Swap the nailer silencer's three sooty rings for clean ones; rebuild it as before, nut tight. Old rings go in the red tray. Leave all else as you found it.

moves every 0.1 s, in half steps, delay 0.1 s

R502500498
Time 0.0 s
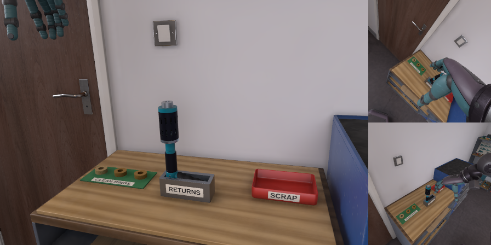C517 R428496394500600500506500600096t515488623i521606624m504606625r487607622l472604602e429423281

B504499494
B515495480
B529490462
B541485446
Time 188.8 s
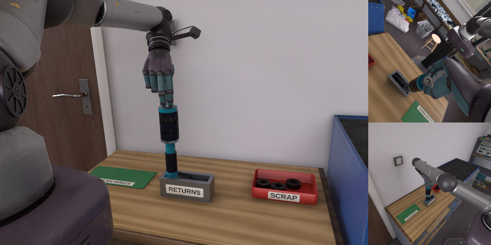C517 R487542443501600500497500400027t514523624i524566625m506565625r490543556l478542551e437481397

R498498498t501493500i500509500m500510500r500499502l500499501
Ri500508500m500509500r500499504l500498504
Rt500497500l500499503
Rr500499506l501499505
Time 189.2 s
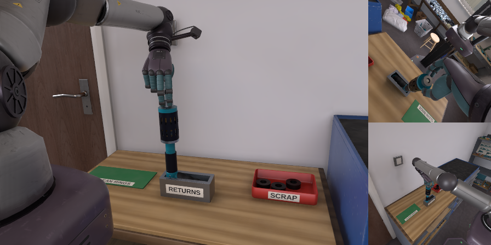C517 R486542443500600500497500400042t515517624i524574625m506574625r490542559l478540553e437481397

Rt500501500l501499504
Rr500499505l501499504
Rr499500502l500500502
Rr500500502l500500502
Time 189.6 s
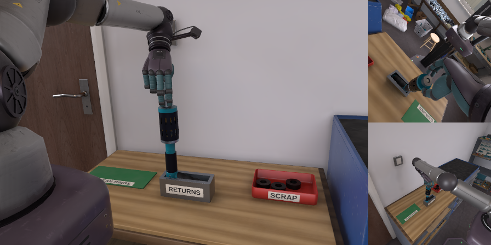C517 R486542443500600500497500400042t515518624i524575625m506575625r490541565l479539559e437480397

Rr500500501l500500501
hold
R502498496500498500500
R502498496500476500500
R502498496500446500500
R500498496500408500500
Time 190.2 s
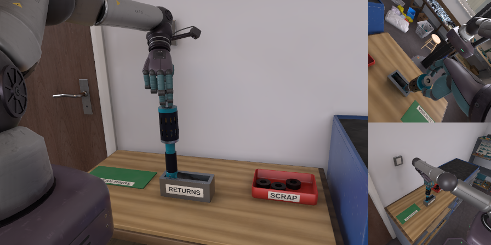C517 R487542443500600500503500400042t515518624i524575625m506575625r490541566l479539560e437480397

R498496496500380500500
R500496496500362500500
R500494496500354498500
R503496494500352498500
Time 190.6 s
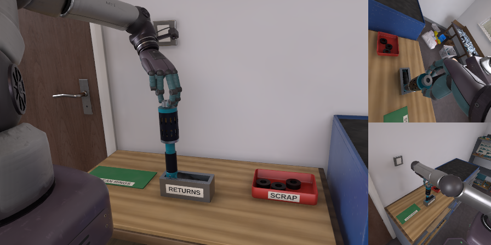C517 R486542443499600501563501423042t515518624i524575625m506575625r490541566l479539560e422473391

R503496494500352498500
R503498494500352498500
R502500496500352498500
R502500496502354498500
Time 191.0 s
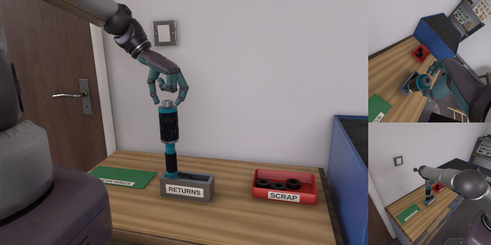C517 R487542443499600500600501505042t515518624i524575625m506575625r490541566l479539560e413453373

R500502496502356498500
R500498498502374498500
R500496498504398498500
R500492500504416498500e633450452
